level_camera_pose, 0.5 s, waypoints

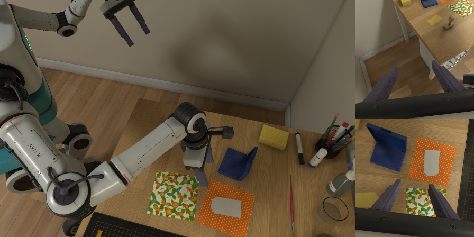R 85 743 353, 23 97 -7, -27 0 -96, 70. L -160 640 890, 52 76 -39, -60 0 -80, 87. Camera 846, 0 80 60, 100 1 0
R521686338523597493473500404070 L460660472552576461440500420087

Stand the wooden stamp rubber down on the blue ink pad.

R491682372555582484472500404070
